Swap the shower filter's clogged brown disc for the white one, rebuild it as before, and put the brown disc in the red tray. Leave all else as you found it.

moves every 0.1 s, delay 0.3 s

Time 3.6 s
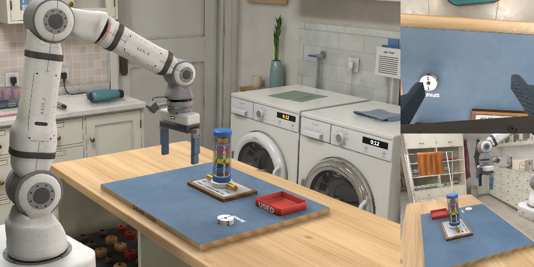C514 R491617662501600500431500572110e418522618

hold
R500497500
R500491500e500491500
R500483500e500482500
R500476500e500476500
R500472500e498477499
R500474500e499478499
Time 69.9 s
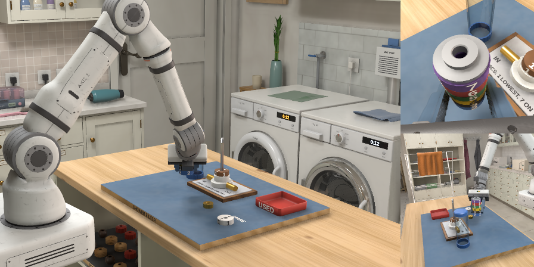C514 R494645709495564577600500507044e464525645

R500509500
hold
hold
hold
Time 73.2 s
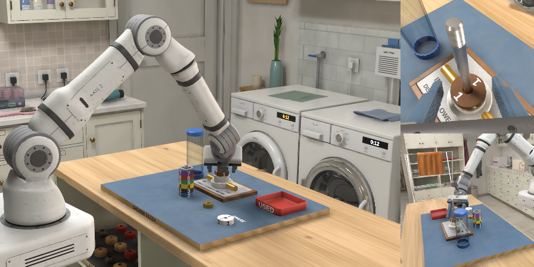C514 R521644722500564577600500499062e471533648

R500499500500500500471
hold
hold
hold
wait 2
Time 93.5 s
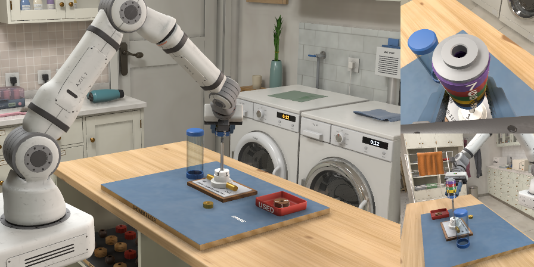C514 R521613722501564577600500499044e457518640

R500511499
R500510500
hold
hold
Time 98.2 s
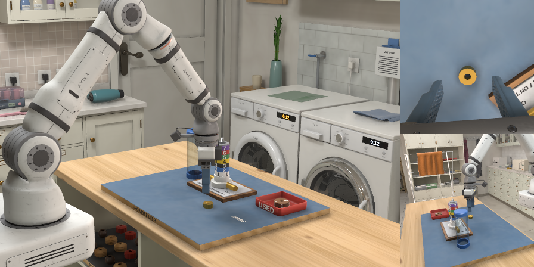C514 R509646683500600500499500600062e456520646

R505527500
R503524499
R501517499
R500508500
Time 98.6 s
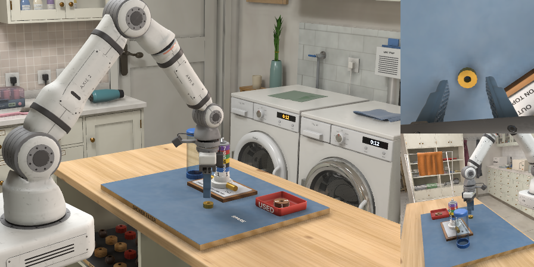C514 R510651683500600500499500600046e460523648

hold
hold
hold
R500500500500500500472
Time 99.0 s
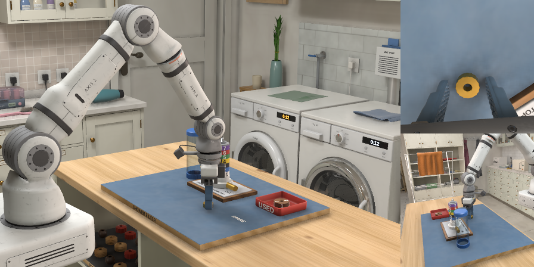C514 R511659683500600500500500600046e463527650

hold
hold
hold
hold
hold
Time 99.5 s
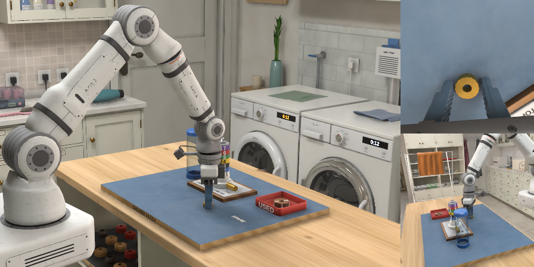C514 R511659683500600500500500600031e464528650

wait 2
R500493500500493500500
R500485500500485500500
R500474500500475500500
R499465500500467500500
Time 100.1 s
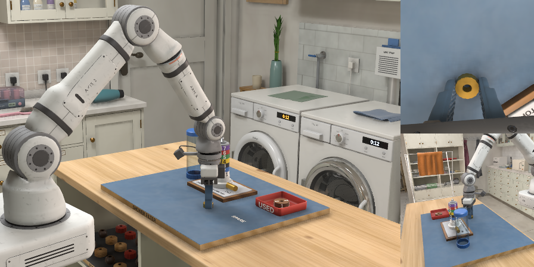C514 R511659683500600500499500600028e464528650

R500456500500459500500
R500451500500453501500
R500449500500449501500
R501449500500448500500
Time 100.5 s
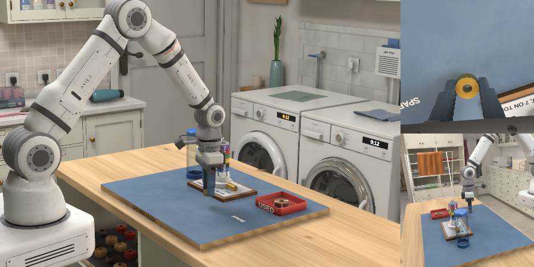C514 R511647683500600500461500592028e459523647

R500449501500448500500
R501452503500449500500
R503461511500449501500
R506472520500448501500
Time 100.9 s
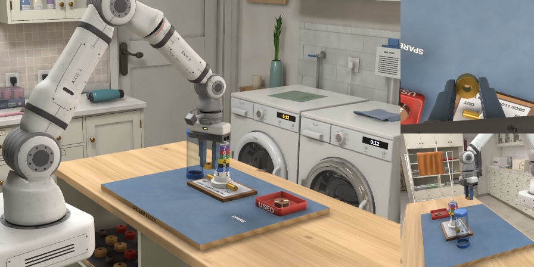C514 R511627683500600500410500545028e450515641

R510485532500448500500
R512495539501449500500
R512499543501449500500
R513500544501449500500
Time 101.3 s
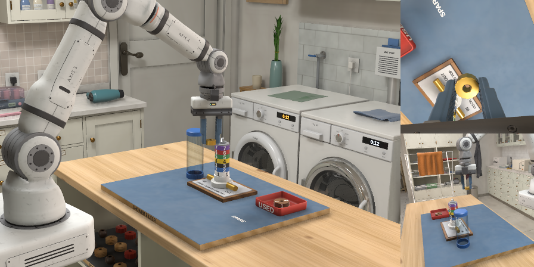C514 R513612691500600499406500465028e446513641

R513500544501449500500
R512501542501451500500
R510502536501456500500
R507504527501464500500
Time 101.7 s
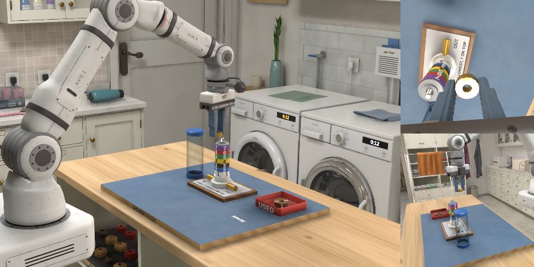C514 R518611709500600500453500412028e453521651

R504507515500473500500
R502509506500481500500
R500506501500490500500
hold
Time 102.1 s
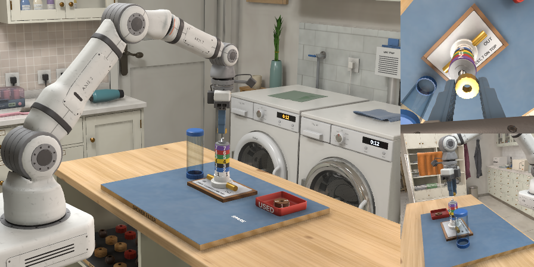C514 R521613720500600500499500400028e456527658

R500500499
hold
R500501500
R500504500
R500507500
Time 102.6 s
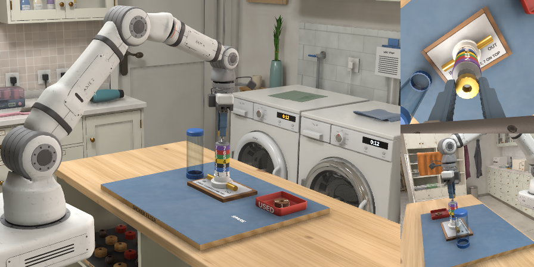C514 R521615721500600500512500401028e457529660

R500509500
R500508499
hold
R500501499
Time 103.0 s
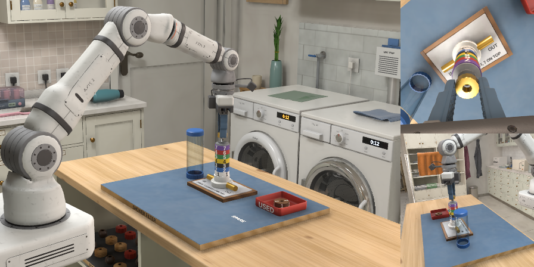C514 R521617721500600500512500401028e458529660

hold
hold
R500501499500523499500
R500501499500546499500
R500501499500559500500
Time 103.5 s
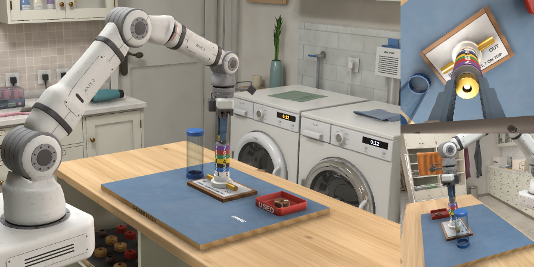C514 R521619721500600500512500401028e458530660

R500501499500560500500
R500501499499560500500
R500501499499560500500
R500501499499560500500
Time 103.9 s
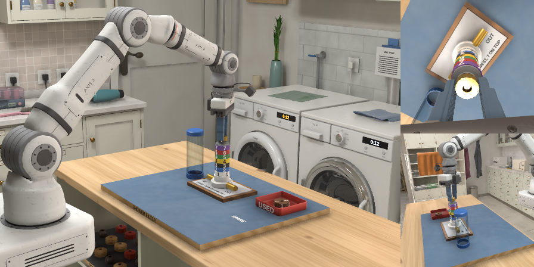C514 R521619721500600500453500412028e458529660

R500501499499560500500
R500501499499559500500
R500501499499559500500
R500501499499559500500
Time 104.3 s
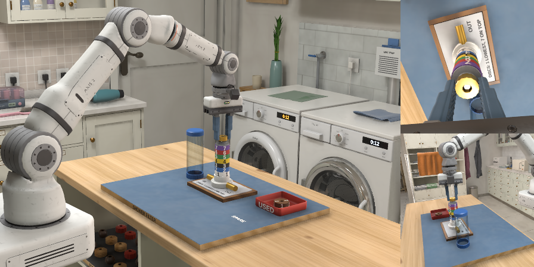C514 R521619721500600500403500476028e458529660

R500501499499560500500
R499501499499560500500
R499501499499559500500
R499501499499559500500
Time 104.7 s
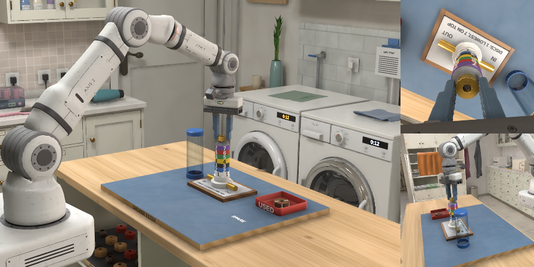C514 R522619721500600501417500555028e458529660

R499501499499559500500
R499501499499560500500
R499501499499560501500
R499501500499559501500
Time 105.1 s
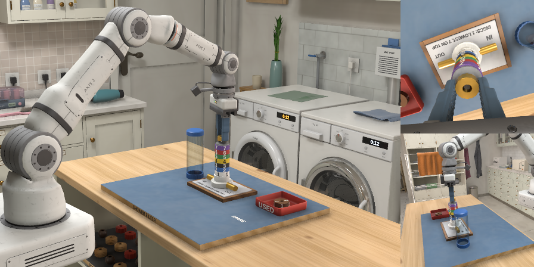C514 R522619721501600501475500597028e458529660

R499501500499559500500
R499501500499559500500
R499501500499559500500
R499501500499559500500
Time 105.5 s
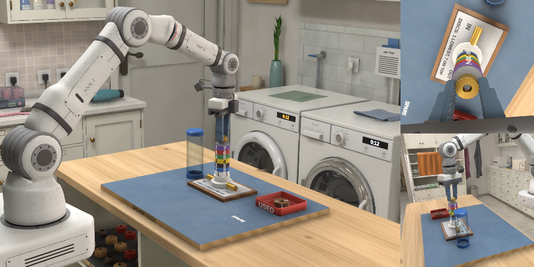C514 R522619721500600500555499583028e458529660

R500501500500556500510
R500501500500537500509
hold
hold
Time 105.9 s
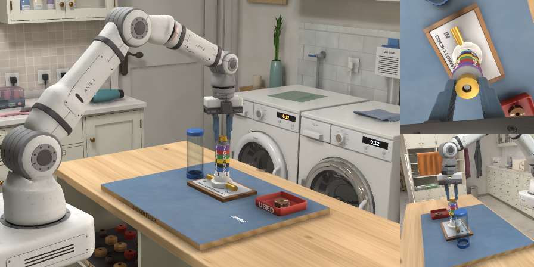C514 R521619720500600500599500516028e458529660

R499499500500496500500
R499499500500477500500
R500500500500456500500
R500500500500443501500
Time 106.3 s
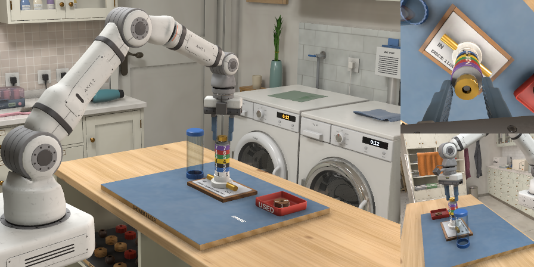C514 R522619721500600500599500483037e458530660

R500500500500441501500
R500499500501441500500
R500499500501441500500
R500499499500440500500
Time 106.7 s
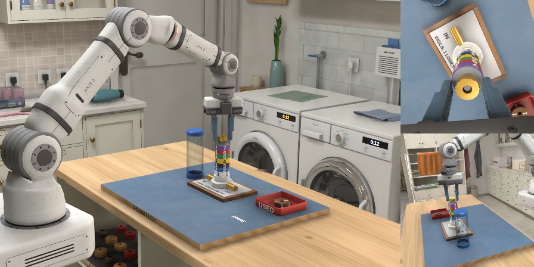C514 R521619721500600500594500534037e458530660

R500500500500440500500
R500500500500441500500
R500499500500441501500
R500499499500441501500
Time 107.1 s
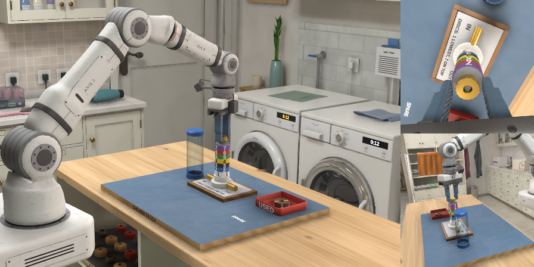C514 R521619720500600500528500596037e458530660

R500500500501441500500
R500500500501441500500
R499499500500441500500
R500500500500441500500
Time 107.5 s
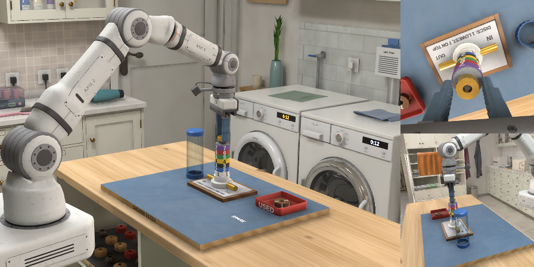C514 R522619721500600500448500586037e458530660

R500500500500440500500
R500500499500440500500
R500499500500441500500
R500500500500441500500
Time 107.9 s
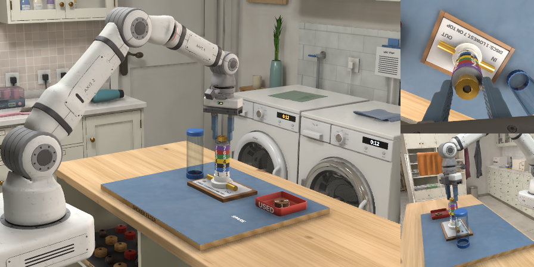C514 R521619721500600500402500520037e458530660

R499500500501441500500
R499500500501441501500
R500499500500441501500
R501499500500441500500
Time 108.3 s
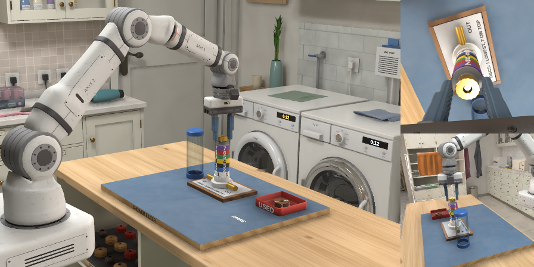C514 R522619721500600500420500440037e458529660

R500500500501444500500
R499499499501464500500
R500500499500485500500
hold
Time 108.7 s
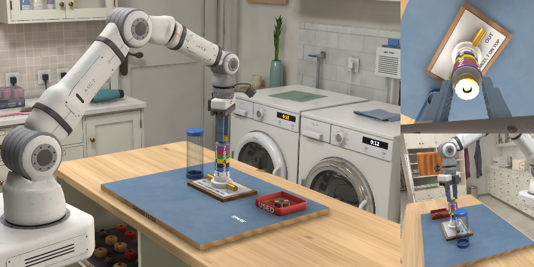C514 R522619721500600500480500402037e458530660

R500500500500500500482
hold
hold
hold
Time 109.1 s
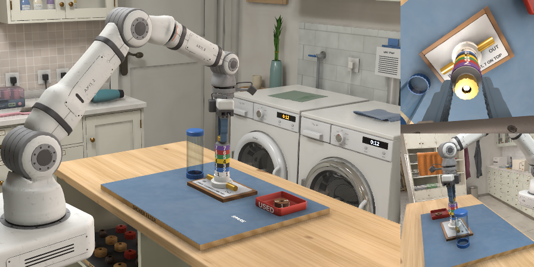C514 R522619721500600500512500401037e458530660

hold
hold
hold
hold
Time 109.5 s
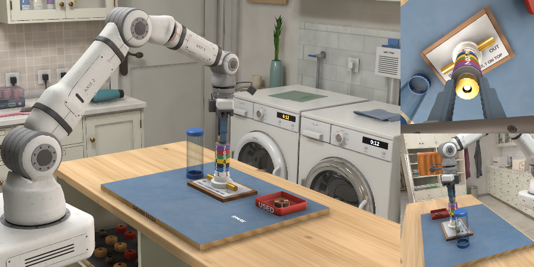C514 R521619721500600500512500401029e458530660

R500500499500523500500
R500500499499546500500
R500500499499558500500
R500500499499559500500
R500500499499560500500
R500500499499560500500
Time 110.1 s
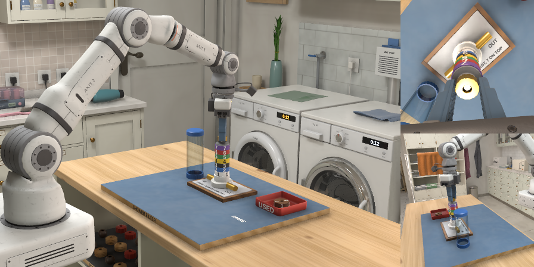C514 R521619721500600500482500402029e458530660

R500500499499559500500
R500500499499559500500
R500500499499559500500
R500500499499559500500
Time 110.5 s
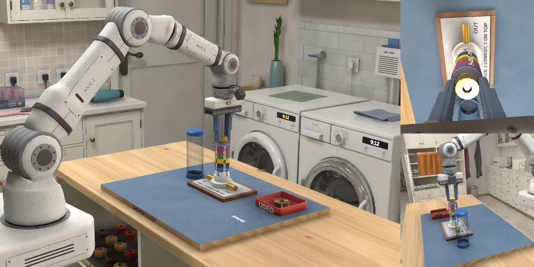C514 R521619721500600501410500457029e458529660

R500500499499559500500
R500500499499560501500
R500500499499560501500
R500500499499559500500
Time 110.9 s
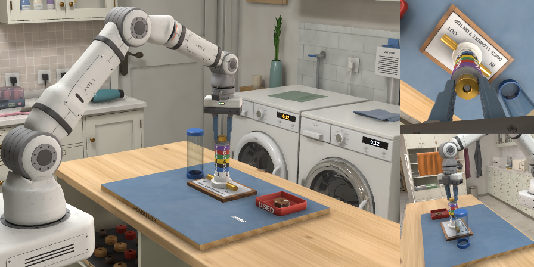C514 R521619721500600501404500527029e458529660

R500500499500559500500
R500500499500559500500
R500500499499560500500
R500500499499560500500
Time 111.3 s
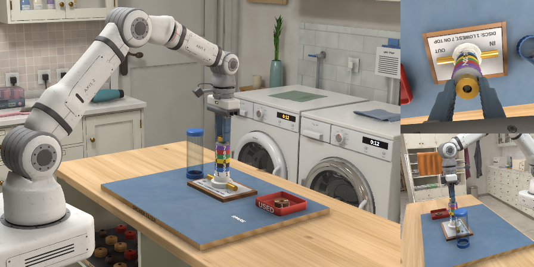C514 R521619721500600500465500594029e458530660

R500500499499559500500
R500500499499559500500
R500500499499559500500
R500500499499559500500
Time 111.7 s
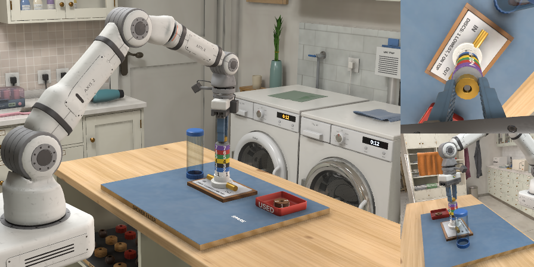C514 R521619721500600501546500589029e458529660

R500500499499559500500
R500500499499556500510
R500500499499537500508
hold
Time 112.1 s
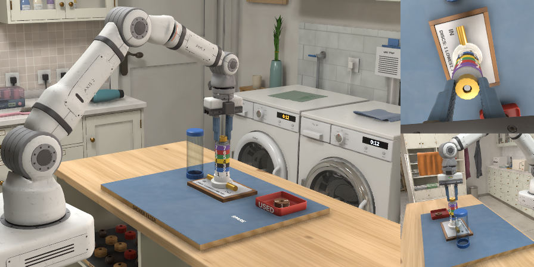C514 R521619721500600501593499536029e458529660

hold
R499500501500496501500
R499500501500477501500
R500500500500456500500
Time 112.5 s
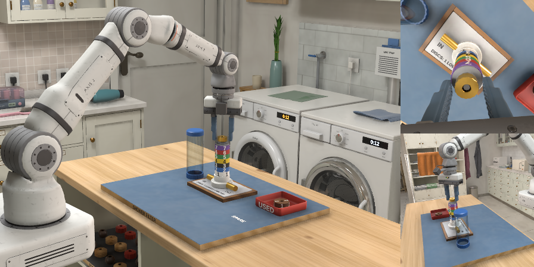C514 R522619720500600500599500483037e458529660

R500499500500443500500
R500499500500441500500
R500500500500441500500
R500500500501441500500
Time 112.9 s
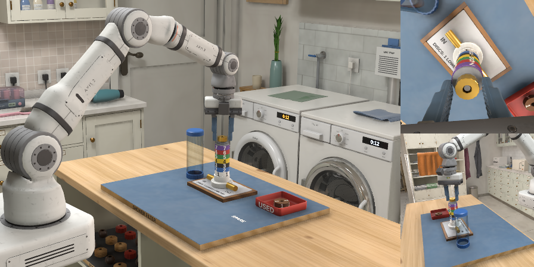C514 R521619721500600500599500513037e458530660

R499499500501440501500
R500499499500440501500
R500500499500441500500
R500500500500441500500
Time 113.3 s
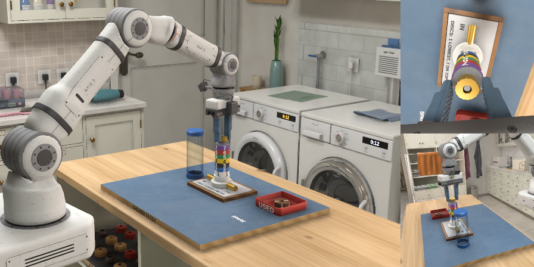C514 R521619721500600500557500582037e458530660

R500499500501441500500
R500500500500441500500
R500500500500441500500
R499500500500440500500
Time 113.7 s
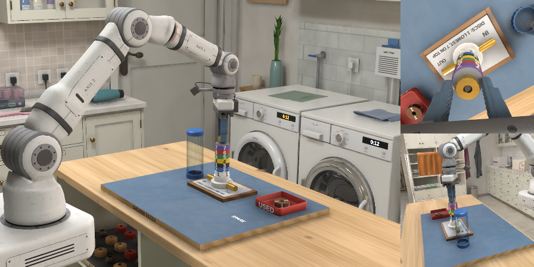C514 R521619720500600500477500597037e458530660

R500499500500441501500
R500500499500441501500
R500500500501441500500
R500500500501441500500
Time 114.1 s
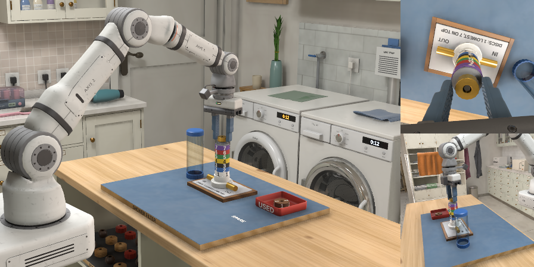C514 R521619721500600500412500548037e458530660

R500499500500441500500
R500500500500440500500
R500500500501440500500
R499499499501441500500
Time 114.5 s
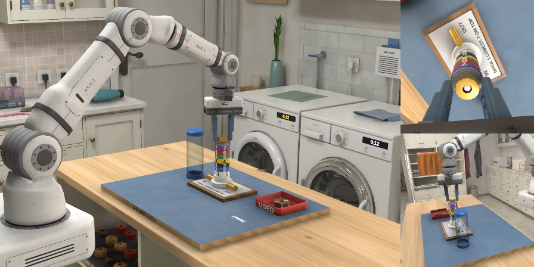C514 R521619721500600500409500459037e458530660

R500499499500441500500
R500500500500445500500
R500500501500464500500
R500500500500485500500
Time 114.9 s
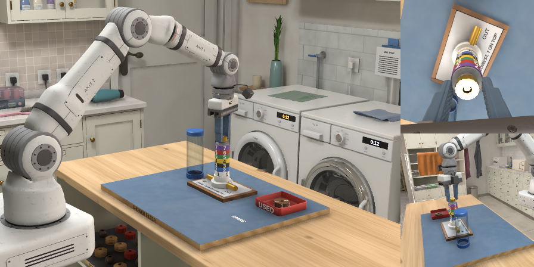C514 R521619720500600500460500408037e458529660

hold
R500500500500500500482
hold
hold
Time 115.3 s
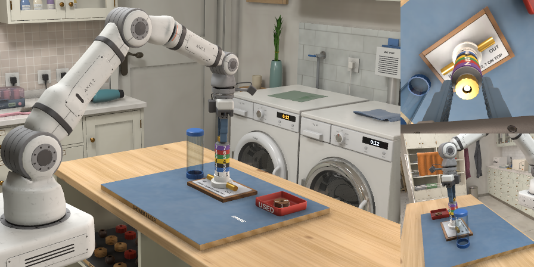C514 R521619721500600500512500401037e458530660

hold
hold
hold
R499500499500523500500
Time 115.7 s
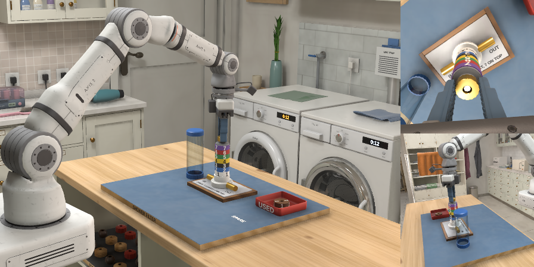C514 R522619721500600500512500401029e458530660

R499500499500547500500
R499500499500559500500
R499500500500559500500
R499500500500559500500
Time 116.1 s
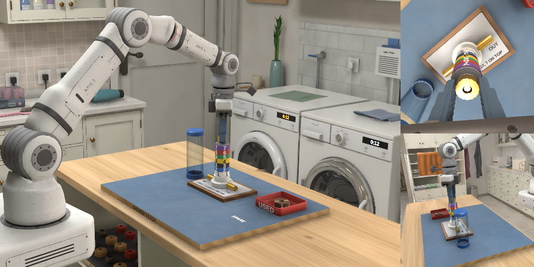C514 R522619721500600500482500402028e458530660

R499500500499560500500
R500500500499560500500
R500500500499559500500
R500500500500559500500
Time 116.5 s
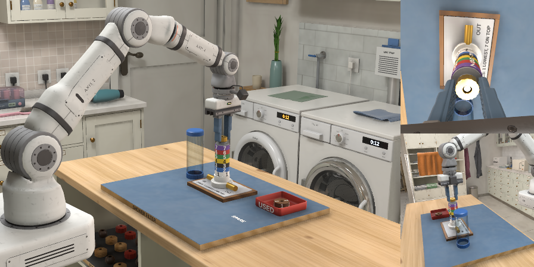C514 R521619721500600500421500439028e458530660

R500500500500559500500
R500500500500559500500
R500500500499559500500
R500500500499560500500
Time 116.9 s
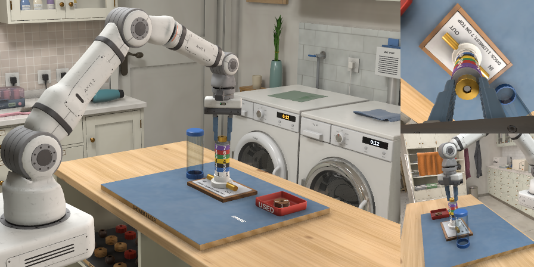C514 R521619721500600500404500527028e458530660

R500500500499560500500
R500500500499559499500
R500500500499559499500
R500500500499559499500
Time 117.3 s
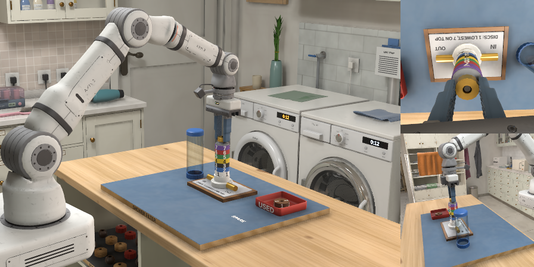C514 R521619721499600500447500585028e458530660

R500500499499559500500
R500500499499559500500
R500500499499560500500
R500500499499560500500
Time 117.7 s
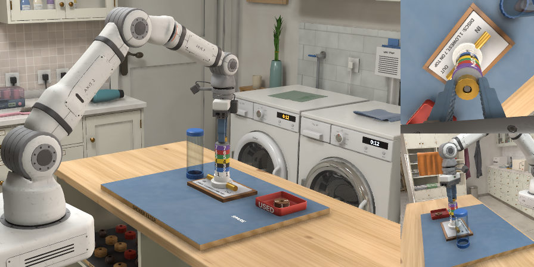C514 R521620721500600500536500593028e458530660

R500500499499559500500
R500500499499559500500
R500500499499556500510
R500500499500537500508
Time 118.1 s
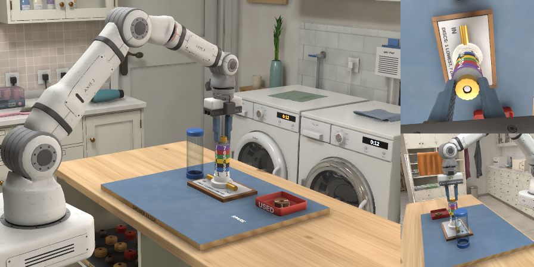C514 R521620721500600500589500545028e458530660

hold
hold
R500499500500496500500
R500500500500477500500
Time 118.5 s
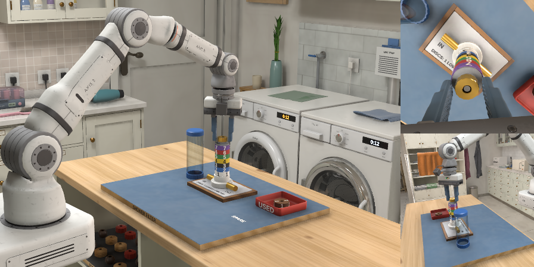C514 R521620720500600500599500484037e458530660

R500500500500456500500
R499500500500443500500
R499499500500441500500
R500499500500441501500
